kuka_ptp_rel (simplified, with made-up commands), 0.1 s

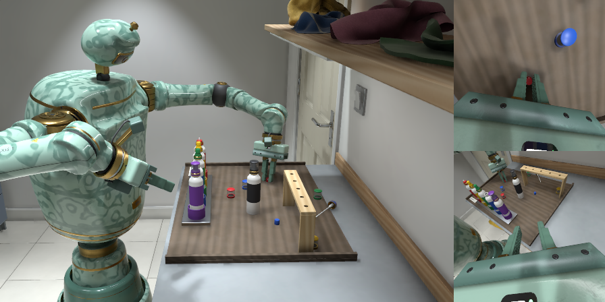R joints 94 105 -74 124 -63 67 -66, 386 -331 225, 42 71 -57, 86 -50 1, 34. L joints 94 46 -93 88 -110 93 -92, 530 231 24, -5 -20 -98, -97 25 0, 13. Torso joints 302. Base. Camera 715 -1080 570, -23 92 -32, 97 24 0

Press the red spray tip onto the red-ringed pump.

R: PTP_REL {A1 -0.59, A2 -3.27, A3 2.21, A4 1.16, A5 -3.96, A6 0.88, A7 3.64}
L: PTP_REL {A1 0.23, A2 0.07, A3 0.01, A4 0.09, A5 0.04, A6 0.23, A7 -0.05}
L: GRIP(0.0)
